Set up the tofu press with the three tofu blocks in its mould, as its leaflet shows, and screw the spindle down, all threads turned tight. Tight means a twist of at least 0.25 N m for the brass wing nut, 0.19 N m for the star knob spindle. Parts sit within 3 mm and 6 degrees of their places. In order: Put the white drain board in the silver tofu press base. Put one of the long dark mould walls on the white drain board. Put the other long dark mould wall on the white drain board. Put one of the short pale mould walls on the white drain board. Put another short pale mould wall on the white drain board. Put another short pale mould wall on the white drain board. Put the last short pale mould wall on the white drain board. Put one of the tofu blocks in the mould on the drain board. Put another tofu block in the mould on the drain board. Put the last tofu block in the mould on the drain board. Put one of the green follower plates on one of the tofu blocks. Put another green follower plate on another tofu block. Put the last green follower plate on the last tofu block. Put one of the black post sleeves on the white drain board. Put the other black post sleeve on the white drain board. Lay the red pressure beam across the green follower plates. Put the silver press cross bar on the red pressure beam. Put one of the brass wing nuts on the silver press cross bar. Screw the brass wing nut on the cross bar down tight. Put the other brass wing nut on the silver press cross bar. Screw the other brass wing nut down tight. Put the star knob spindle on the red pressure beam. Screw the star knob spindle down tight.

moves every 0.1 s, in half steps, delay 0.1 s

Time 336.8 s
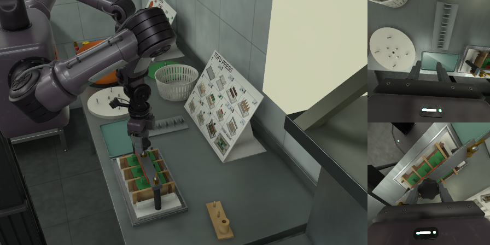C536 R461707508500600500546500589048e479588455 L442697602500600500535500406040e376603623

R498498496500608500500e510522490
R498498496500608500500
R498498496500608500500
R498498496500608500500
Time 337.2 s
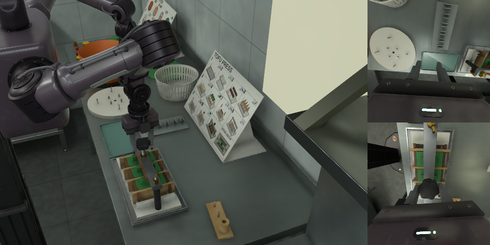C536 R461707508500600500596500527048e482593452 L442697602500600500535500406040e376603623

R498498496500608500500
R498498496500608500500e507522492
R498498496500610500500
R500498496500608500500
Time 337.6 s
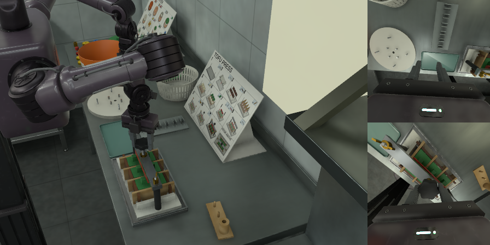C536 R461707508500600500584500446048e484599449 L442697602500600500535500406040e376603623

R500498496500608500500
R500498496500608500500e505522493
R500498496500608500500
R500498496500610500500
